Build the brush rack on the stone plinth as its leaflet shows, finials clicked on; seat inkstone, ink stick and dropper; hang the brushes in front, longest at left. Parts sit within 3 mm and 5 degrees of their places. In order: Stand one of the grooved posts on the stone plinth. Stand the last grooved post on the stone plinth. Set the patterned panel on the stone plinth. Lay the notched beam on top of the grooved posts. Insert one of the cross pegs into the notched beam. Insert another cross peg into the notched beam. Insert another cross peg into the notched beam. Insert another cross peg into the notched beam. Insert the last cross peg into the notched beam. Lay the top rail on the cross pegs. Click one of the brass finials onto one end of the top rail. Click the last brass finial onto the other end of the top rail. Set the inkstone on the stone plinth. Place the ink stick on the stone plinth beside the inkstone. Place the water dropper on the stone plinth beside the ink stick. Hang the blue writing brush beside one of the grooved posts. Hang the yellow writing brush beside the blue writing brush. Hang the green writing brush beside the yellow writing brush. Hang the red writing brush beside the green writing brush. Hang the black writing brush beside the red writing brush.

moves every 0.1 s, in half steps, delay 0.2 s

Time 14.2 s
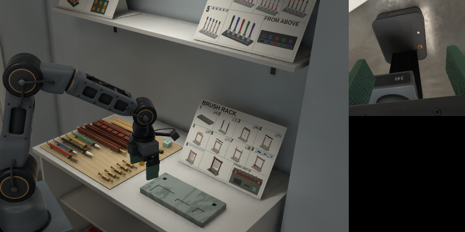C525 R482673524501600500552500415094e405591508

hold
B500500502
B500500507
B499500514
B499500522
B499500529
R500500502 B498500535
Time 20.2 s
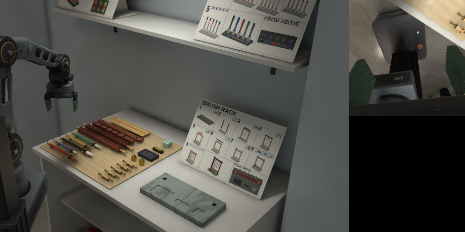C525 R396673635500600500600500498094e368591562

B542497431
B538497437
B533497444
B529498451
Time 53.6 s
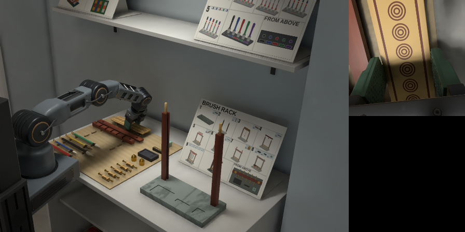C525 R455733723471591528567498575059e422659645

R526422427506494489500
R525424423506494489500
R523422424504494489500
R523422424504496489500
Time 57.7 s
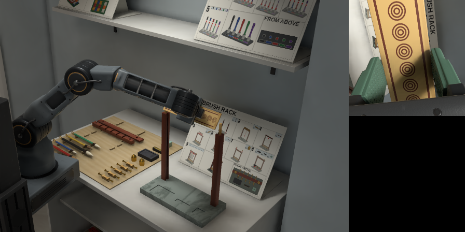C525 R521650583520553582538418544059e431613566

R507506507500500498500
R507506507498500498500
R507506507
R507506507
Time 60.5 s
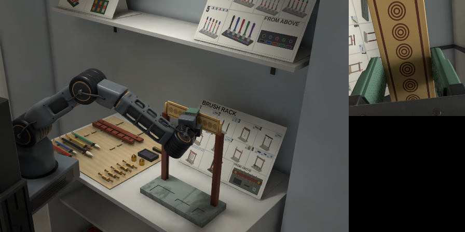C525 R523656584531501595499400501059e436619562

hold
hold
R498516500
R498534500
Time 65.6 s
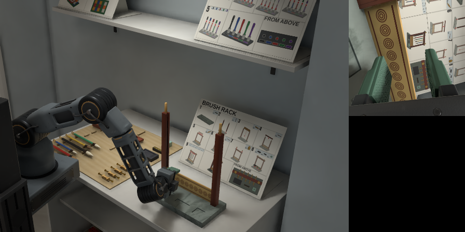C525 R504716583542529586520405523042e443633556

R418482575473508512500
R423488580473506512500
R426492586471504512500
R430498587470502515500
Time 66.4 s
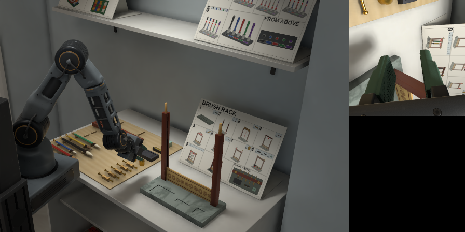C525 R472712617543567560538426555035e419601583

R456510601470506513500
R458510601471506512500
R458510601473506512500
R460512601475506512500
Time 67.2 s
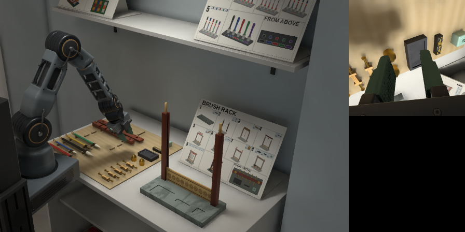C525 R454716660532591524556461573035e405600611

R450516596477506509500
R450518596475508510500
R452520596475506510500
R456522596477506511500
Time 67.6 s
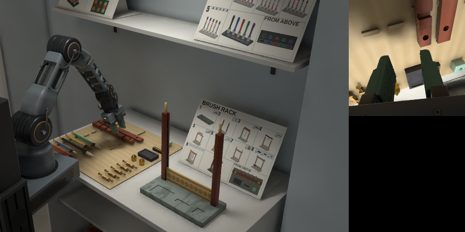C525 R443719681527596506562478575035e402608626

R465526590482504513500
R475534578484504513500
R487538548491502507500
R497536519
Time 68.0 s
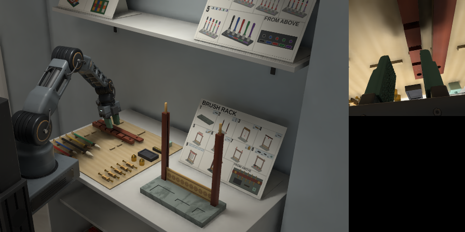C525 R434724701518598489566496575035e400623642

R500520502
R502506500500500500500
hold
hold
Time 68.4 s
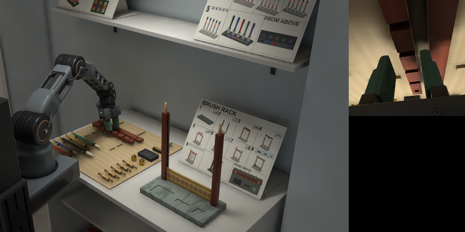C525 R433730705516598486567499575035e401632648

hold
hold
R502512500
R502526500
R500532502
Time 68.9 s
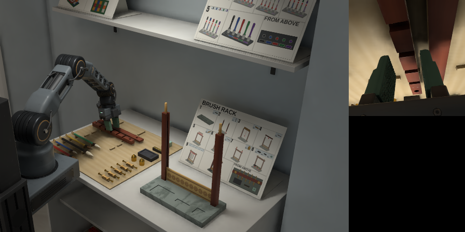C525 R433730705516598486567500575035e401633648

R500526502
R500516500
hold
hold
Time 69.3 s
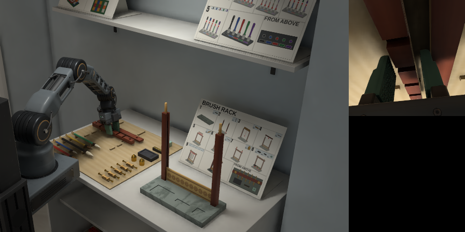C525 R433737705516598486567500575035e402637649

R500500498500500500465
hold
hold
hold
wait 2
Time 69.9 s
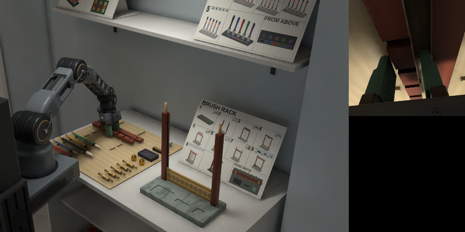C525 R433737705516598486567500575026e402637649

hold
hold
R500482500
R502460498
R515436480
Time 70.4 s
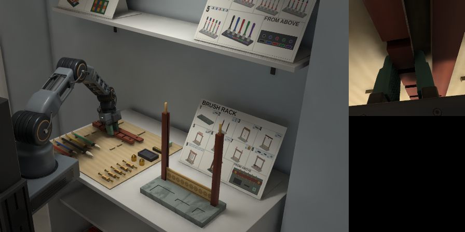C525 R433737705516598486567500575022e402637649

R528424459502502502500
R540418445502504502500
R545418439
R547420434500502500500
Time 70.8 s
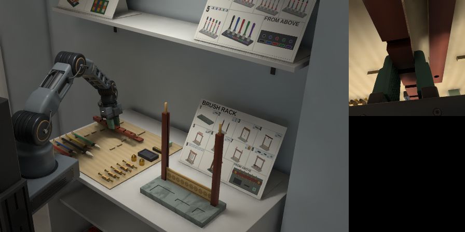C525 R436725701516598487567499574022e402627644

R549420432
R553422432500502500500
R553426434500502498500
R555428433
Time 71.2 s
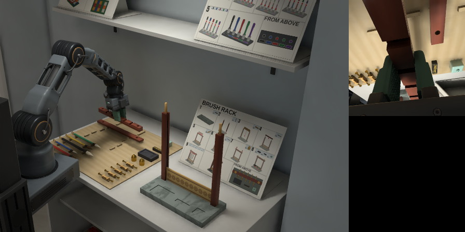C525 R447706685515598488568498573022e404610628

R557426433
R559428433
R561430432
R561432432500500498500
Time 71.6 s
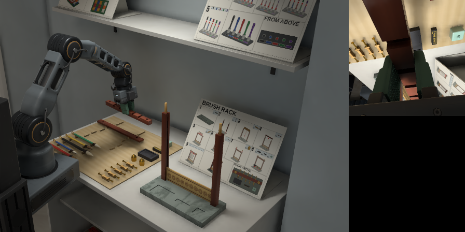C525 R457692672516598488569498573022e405604619

R561434432
R563432432500498498500
R562434430498498498500
R562436428497498496500
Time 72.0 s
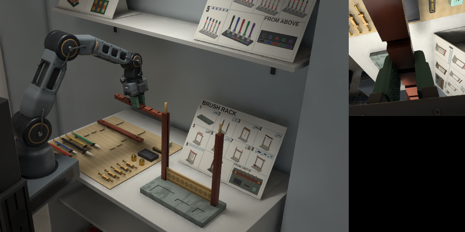C525 R472676656516598488568497573022e405599607

R562438428
R562440424500498498500
R560442424500498498500
R559444420499498496500
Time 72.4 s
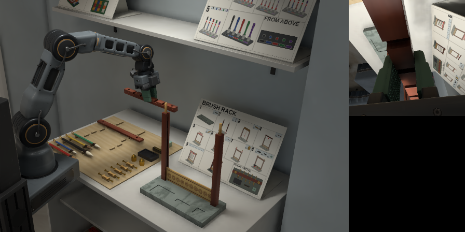C525 R483664642518598487567497574022e406598602

R559446419
R558450415499498496500
R558456415
R558462411
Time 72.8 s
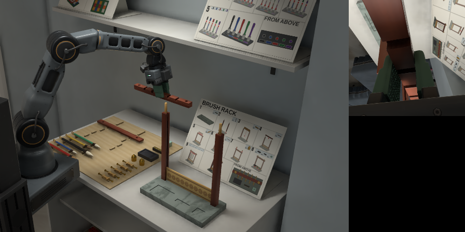C525 R497650623520597488566496575022e410598595

R557468409500498498500
R559476406
R557486407498500500500
R556502413497504507500
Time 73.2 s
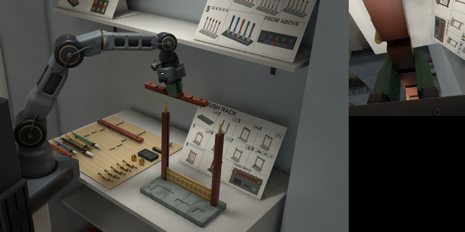C525 R508643606521597488565495576022e415600591

R551516422497504509500
R535528450497502507500
R515532478
R503520495498500502500
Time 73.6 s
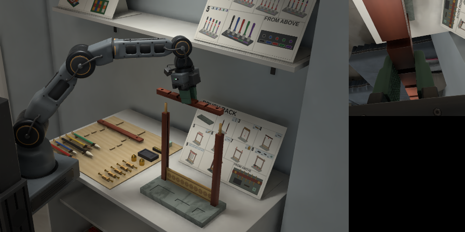C525 R519643587517598487566498575022e427608586

hold
hold
hold
hold
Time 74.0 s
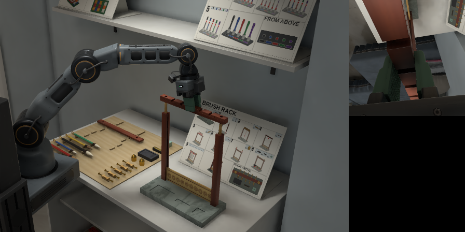C525 R521648584515598486566501575022e430610586

hold
R500502502
R498506500500502498500
R498508500
R500508500500500500500
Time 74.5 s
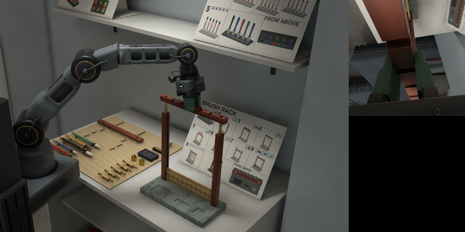C525 R521648584515598486566501575022e430610586

R500510500
R500512500
R498510500
R500512500
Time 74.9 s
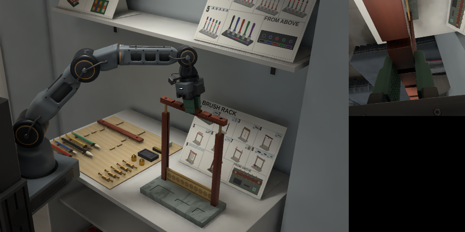C525 R521650584516598485567500574022e430609586

R500512500
R500512500
R500510500
R500510502
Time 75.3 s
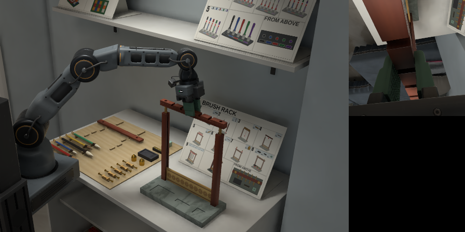C525 R521652584516598485567500574022e429609586

R500512502
R500512500
R500510500
R498510500
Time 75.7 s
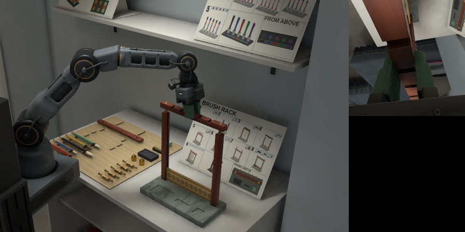C525 R521655584516598485567500574022e429609586

R498510500
R500510500
R500512500
R500510500
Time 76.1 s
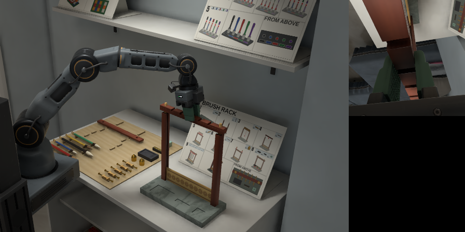C525 R521657584516598485567500574022e429609586

R500504500
hold
hold
R500502500500500500513
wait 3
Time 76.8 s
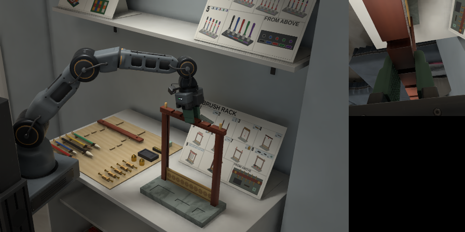C525 R521659584516598485567500574022e429609586

hold
hold
hold
hold
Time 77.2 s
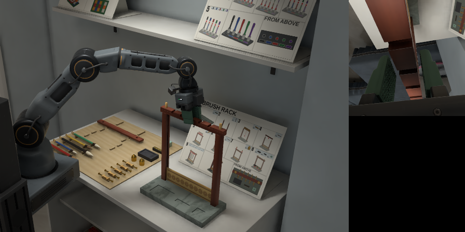C525 R521659584516598485567500574035e429609586

hold
hold
hold
R498482500
R492466499502498498490
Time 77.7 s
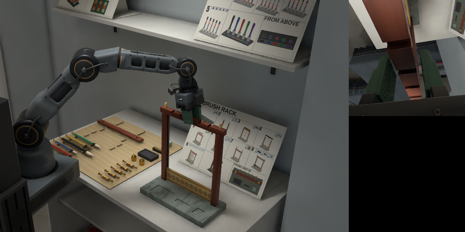C525 R521659584516598485567500574035e429609586

R469458496505496493500
R440462493508496489500
R417478496512498484500
R404500504514500486500
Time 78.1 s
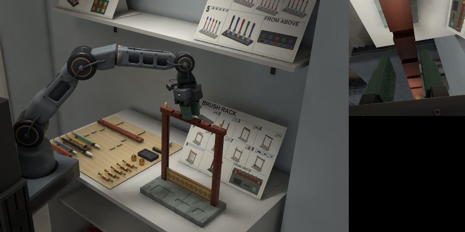C525 R517653584519597488565496576035e420602584

R405528516517500491500
R415550527518500495500
R426568535514502502500
R433576540513502506500
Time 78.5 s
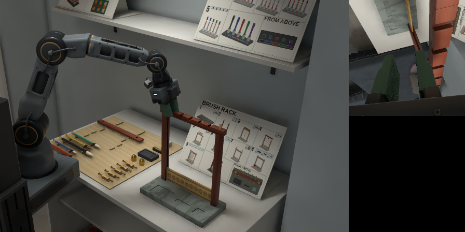C525 R500654585528596497564483575025e403593583

R442582545513500508500
R448582546514500510500
R452586547510500515500
R457586549509498517500
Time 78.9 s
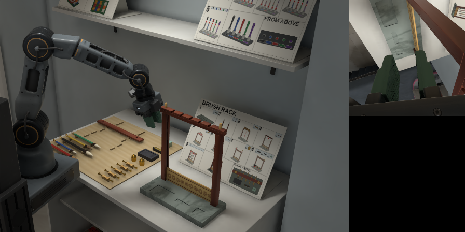C525 R486669593526596507565477572025e394591583

R461586552509498517500
R465586552507498517500
R467586553505498519500
R470588555505496521500
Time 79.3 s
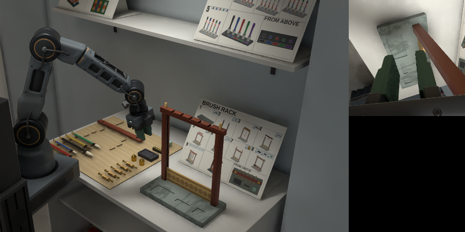C525 R476688604515598514567479571025e399593585

R474588554503496522500
R476588554501496522500
R480588554501496522500
R481588551501496520500
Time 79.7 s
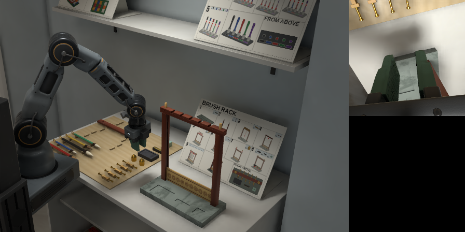C525 R470707616500598517568487572025e413598591

R484584545500496516500
R487578534500498512500
R493560519501498508500
R499540508
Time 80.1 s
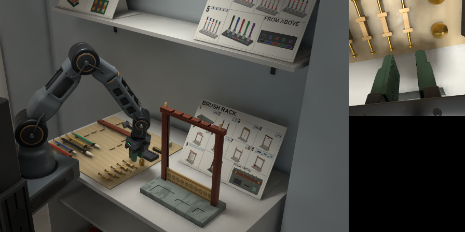C525 R466728628484597517567498575025e429613602

R500520502500500500500
hold
hold
hold
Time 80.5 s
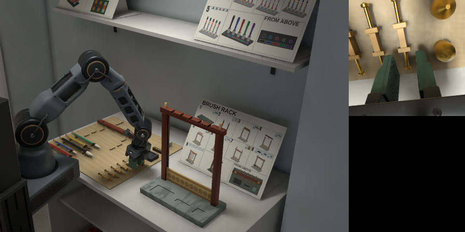C525 R465735630481597517566500575025e432617604

R500508498
R500516498
R500518500
R500514500
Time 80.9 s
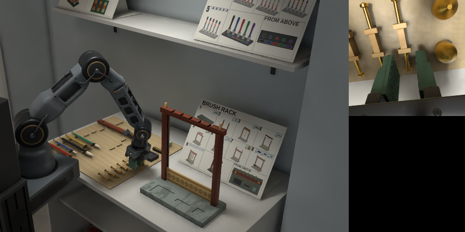C525 R465737629481597517566500575025e433618604

R498510500
R500504500
hold
R500500500500500500475
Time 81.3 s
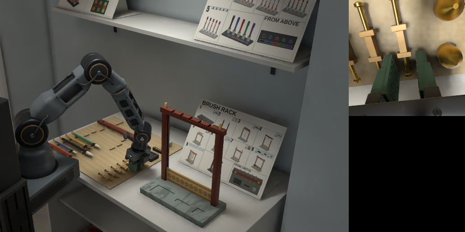C525 R465739630481597517566500575025e434619605

hold
hold
hold
hold
hold
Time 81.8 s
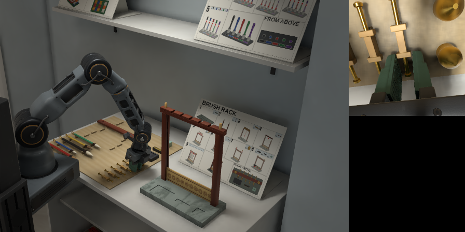C525 R465739630481597517566499575016e434619605

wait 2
R500480498
R503460495500504498500
R511436480503514493500
R519420463507526491500
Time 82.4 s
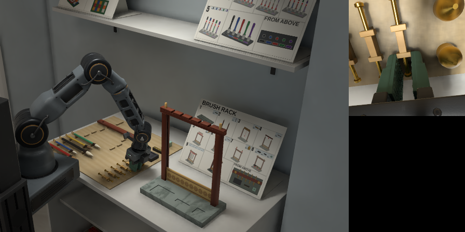C525 R465736629481597517566499575015e432616604

R523412450508532489500
R524410446506534487500
R524412444506536485500
R524416442506536485500
